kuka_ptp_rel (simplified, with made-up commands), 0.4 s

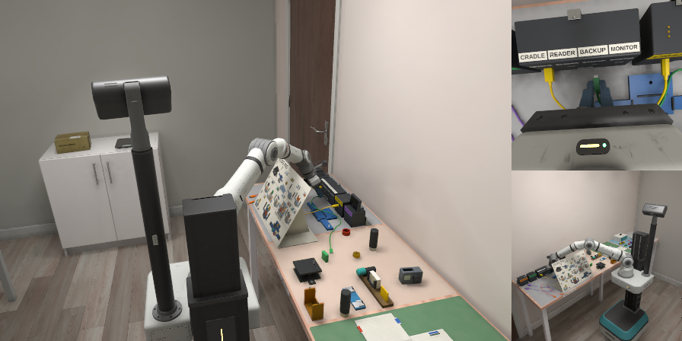R joints 44 59 60 -26 45 60, 565 -591 51, 0 -44 -90, -100 -2 0, 11. Torso joints 453. Base. Camera -1017 49 900, 90 -18 -39, -21 -98 -3

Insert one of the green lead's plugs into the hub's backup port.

PTP_REL {A1 0.67, A2 1.43, A3 -3.32, A4 0.99, A5 1.46, A6 -1.87}
GRIP(0.5)
